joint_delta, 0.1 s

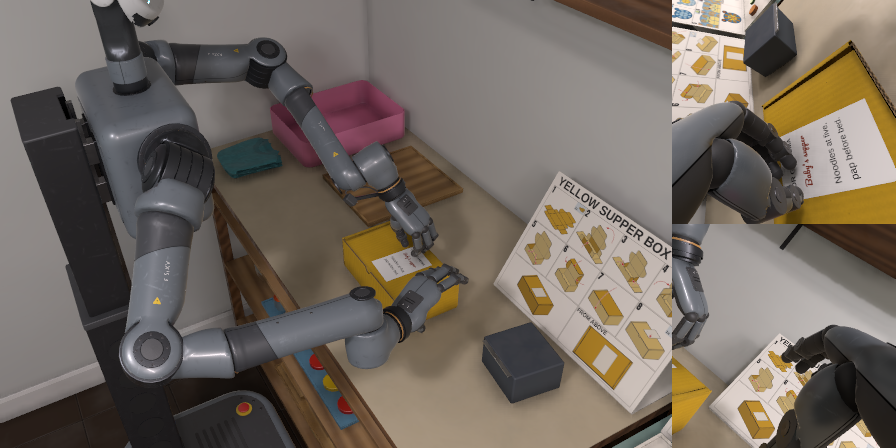R joints -39 47 21 118 130 -24 -78, 449 -403 181, 66 24 -71, 67 23 70, 96, tips 17 -13 122, 29 106 123, 6 107 125, -18 107 121. L joints 82 17 -101 83 57 -36 27, 541 -166 109, 17 17 -97, -32 94 11, 16, tips 17 -30 124, 25 -63 125, 6 -63 124, -14 -64 121. Torso joints 749. Base. Camera -108 -1217 1123, 32 73 -61, 89 -45 -6

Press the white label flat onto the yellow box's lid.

Rt500500500i500500500m500499500r500500500 L496499499498496502500501t500500500i500500500m500500500r500500500 B500500500
